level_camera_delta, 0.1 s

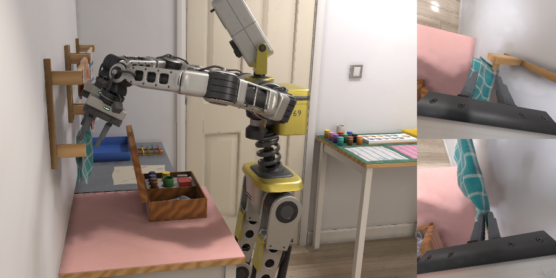R -389 331 1442, -42 87 -26, -86 -47 -18, 8. L -332 337 1260, -46 88 -8, -86 -47 -19, 38. Base. Camera 716, 0 25 97, 100 -2 0

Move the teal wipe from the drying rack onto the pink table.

R500500500500500500492 L500500500500500500500 B500500500
